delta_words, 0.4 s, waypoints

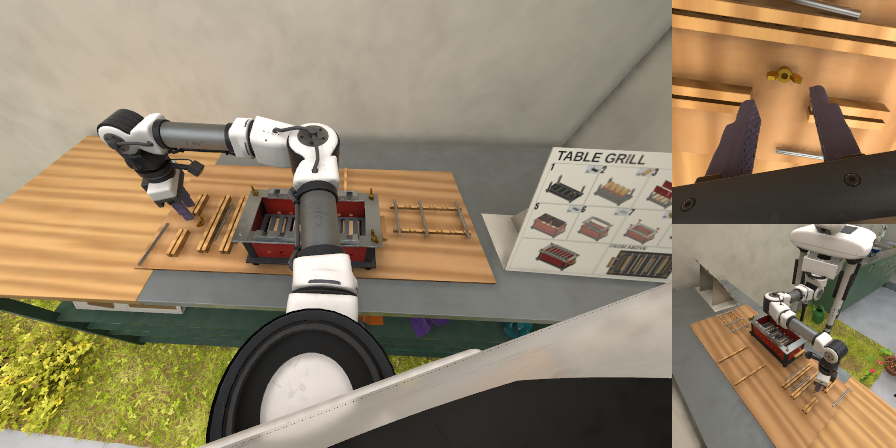R -399 459 398, 0 100 0, 32 0 -95, 40. Base. Head -16 53. Camera 536, 0 80 60, 100 0 0

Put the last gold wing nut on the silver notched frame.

R right 3 ccw 40 E501500
